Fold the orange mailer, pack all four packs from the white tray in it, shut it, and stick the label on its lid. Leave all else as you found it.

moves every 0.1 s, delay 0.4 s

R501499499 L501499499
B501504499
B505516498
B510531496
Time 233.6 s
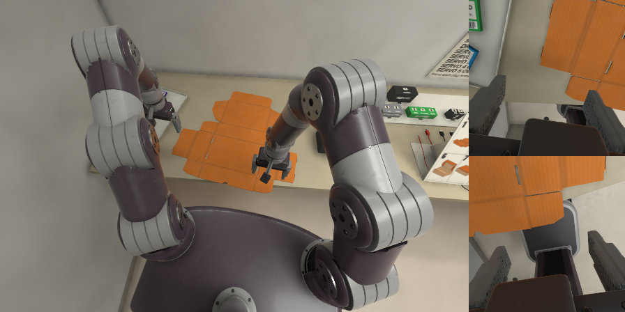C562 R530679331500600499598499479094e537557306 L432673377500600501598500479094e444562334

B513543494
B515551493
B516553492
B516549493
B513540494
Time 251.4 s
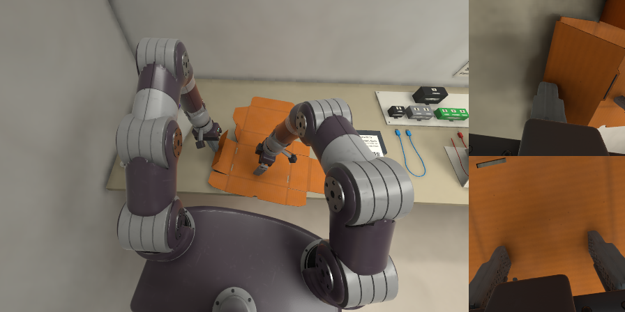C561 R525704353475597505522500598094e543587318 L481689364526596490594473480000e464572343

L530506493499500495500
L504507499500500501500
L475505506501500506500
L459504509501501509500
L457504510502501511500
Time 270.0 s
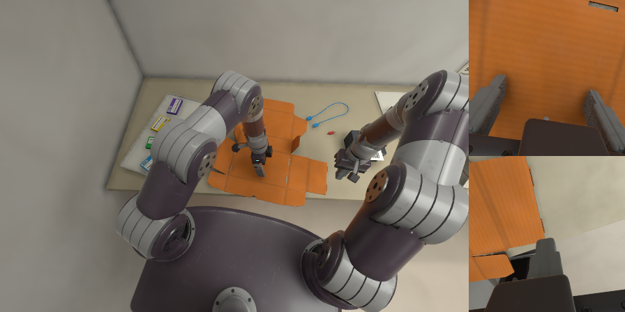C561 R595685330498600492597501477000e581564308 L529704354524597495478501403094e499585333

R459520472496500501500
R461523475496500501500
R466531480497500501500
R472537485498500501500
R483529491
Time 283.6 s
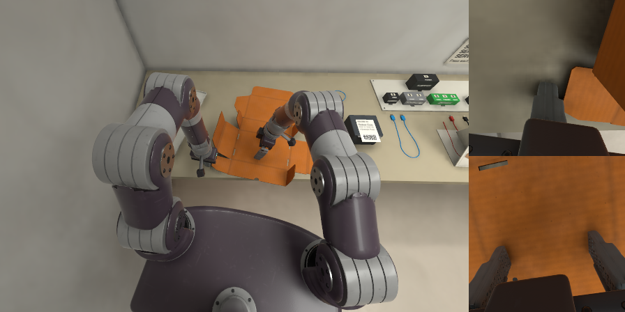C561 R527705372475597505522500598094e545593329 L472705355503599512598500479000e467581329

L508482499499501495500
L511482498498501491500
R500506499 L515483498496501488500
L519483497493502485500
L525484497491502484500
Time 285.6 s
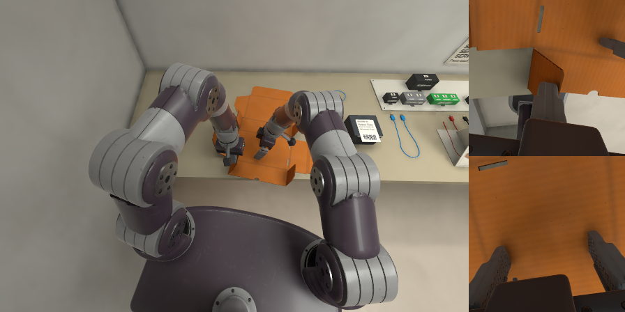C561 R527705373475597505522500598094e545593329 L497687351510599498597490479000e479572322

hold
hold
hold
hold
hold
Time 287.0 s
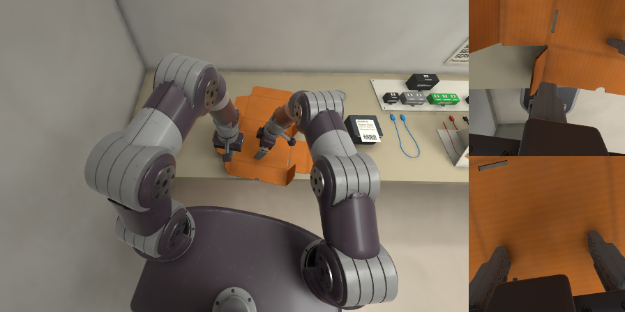C561 R527705372475597505522500598094e545593329 L495682352504600499598496479000e479565320

R527453492500500500460 L500490502501527501540
R528456491499501499475 L501491503501527501514
R526469485497509497500 L504493503501526500500
R523483479495518495500 L509495503502526498500
R521492474495524493500 L516498502502526495500
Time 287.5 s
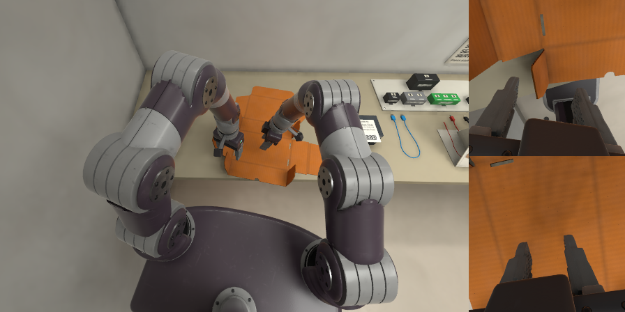C562 R532692371475597506522499598025e548580325 L495679353502600499584498446079e479564318

R520495472494526492500 L523500502502525493500
R520496472494526491500 L526502501502525492500
R520496472494526491500 L526502500501525491500
R518496471494527492500 L526501500501525491500
R515497468493527493500 L526501500502525491500
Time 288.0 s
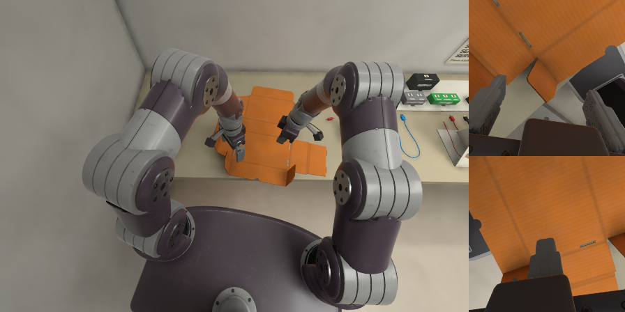C562 R545678362482598507544502590000e553565317 L498676355504600501547499412093e480562318

R506499461492527495500 L526501500502525491500
R497501455492527497500 L524501500502523491500
R492502452492527498500 L514501499501515494500
R491503452492527498500 L505500499
R491503452492527498500
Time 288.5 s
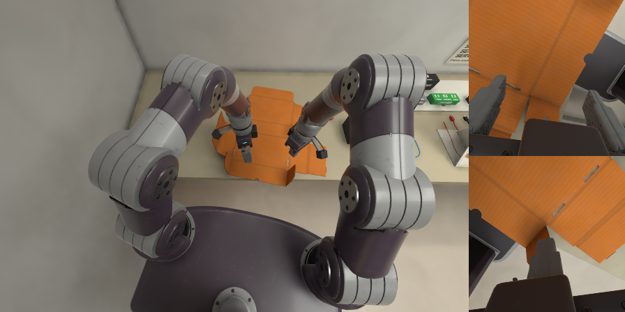C562 R554677347498600501581501559000e553558312 L512677356518598498502498400093e483566319

R490502451492527499500
R490502451492527499500
R492502455492525499500
R495501472495516500500
R498500489498506500500
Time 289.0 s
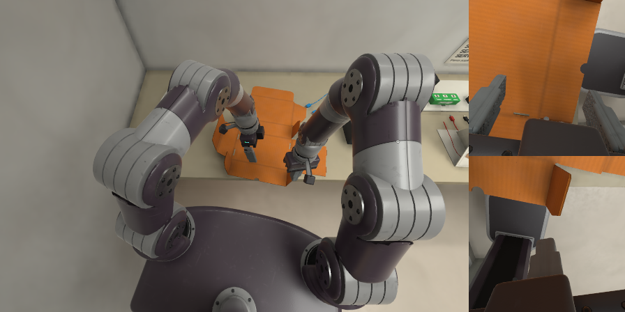C562 R551678323500599487599502512000e551555307 L519678356525597494479500402093e484569320

hold
hold
hold
hold
R499499499 L499499498
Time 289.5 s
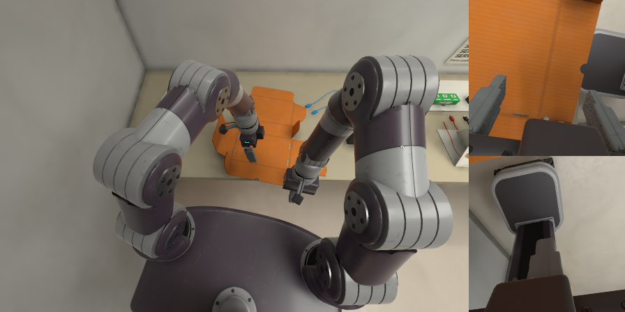C561 R548679306495598479598500478000e550554305 L519678356525597494479500402093e484569320

hold
L499499499
hold
hold
R499500499 B501500500
B509500500
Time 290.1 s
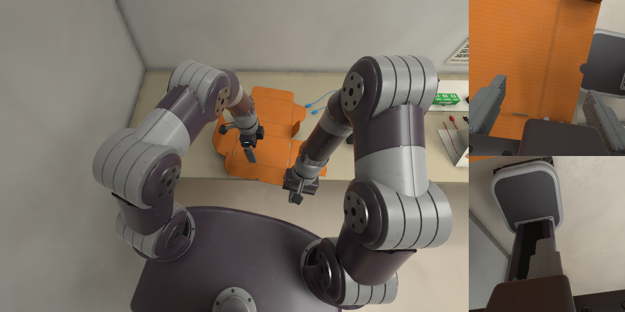C561 R547679306495597478598500478000e550554305 L519678356525597494479500402093e484569320

B523500501
B536501502
R501501505 B541501502
B537501501
B524500501
hold
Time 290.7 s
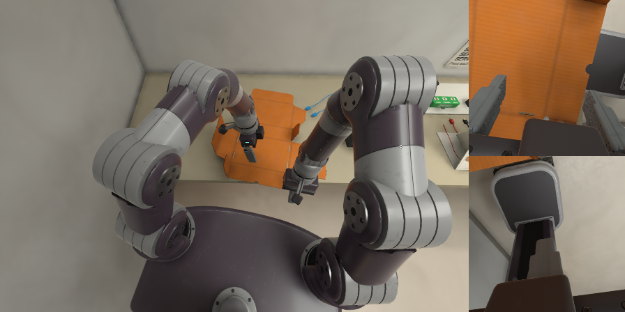C561 R548679307495598479598500478000e550554306 L519677357526597495479501402093e484569321

hold
hold
hold
hold
hold
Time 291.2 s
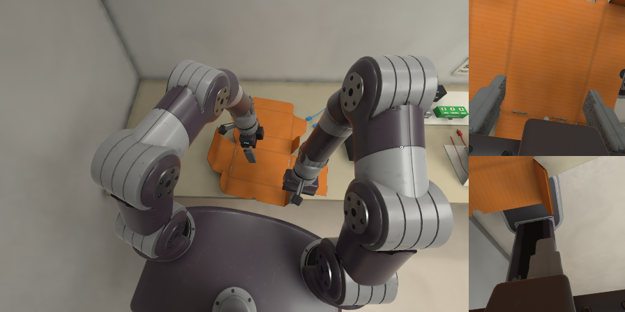C562 R547679304495597478598500478000e549554303 L518678355525597494479500402093e483569317

hold
hold
hold
hold
R500517497 L508514498
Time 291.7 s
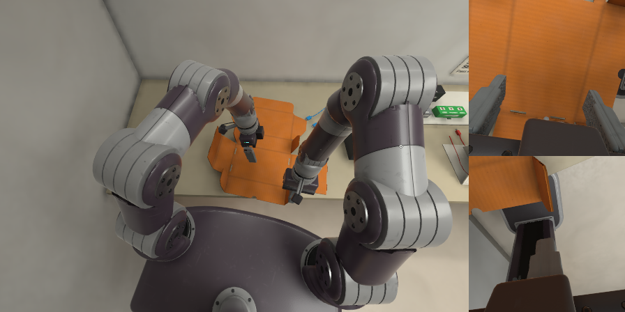C562 R547679306495597478598500478000e550554305 L519678356525597494479500402093e484569319

R500534493499500500500 L516528495
R502540492 L518535494
R503537493499500500500 L515536494
R502522495 L513537494
R501507497 L511535495
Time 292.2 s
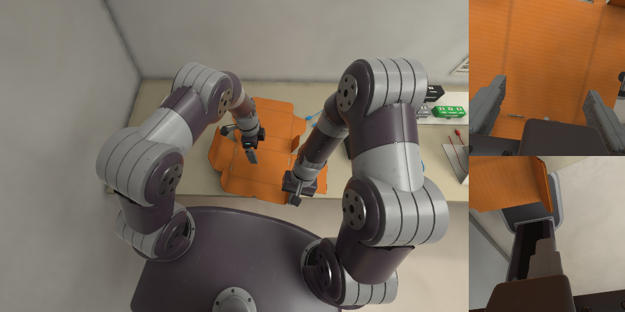C561 R547684305495597478598500478000e550557308 L521682356525597494479500402093e485571321

L507525497
L502515499
L500509499
L499508499
L499506499
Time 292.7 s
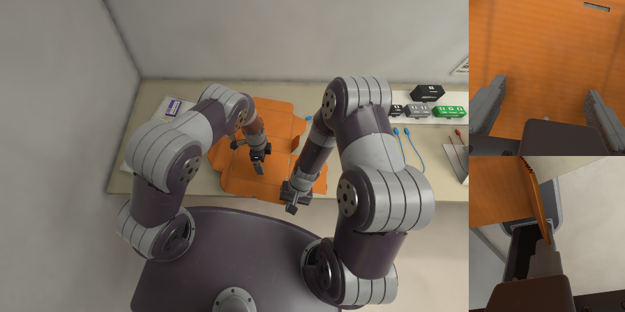C562 R548697302495597476598500478000e550571315 L529701353525597494479499402093e493586324

hold
hold
hold
hold
hold
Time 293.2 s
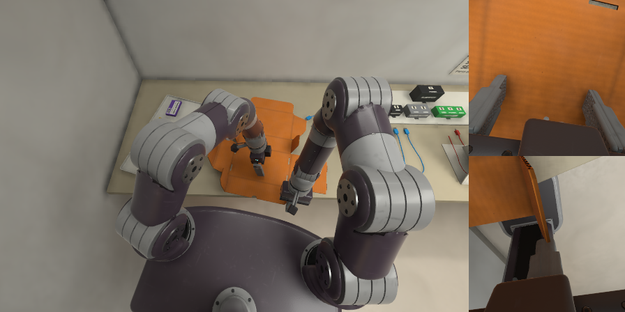C561 R548697303495597476598500478000e551571316 L529704354526597495479501402092e494591326

R499499501
R499499502
R500499502
hold
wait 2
R500503503500501501500
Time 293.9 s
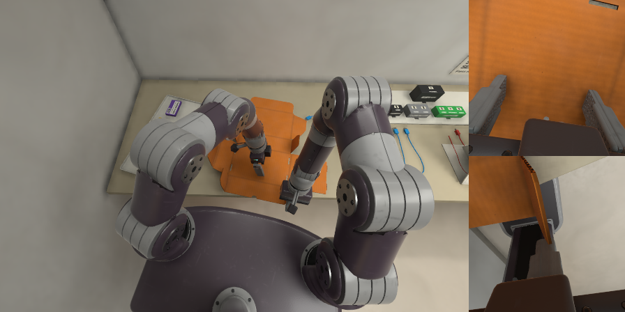C561 R548697303495597476598500478000e550571316 L529704354526597495479501402092e494590326

R502505506
R502500508
R502491510
R502486510
R502485511
R503484513
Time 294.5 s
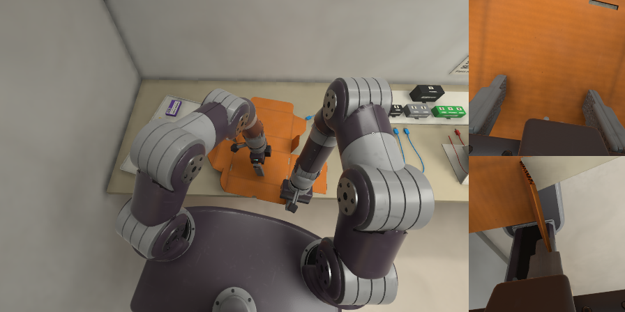C561 R549698305494597476597500478000e552572316 L529704354526597495479501402092e494590326

R504483517
R504485521
R504488524
R504492526
R504496526
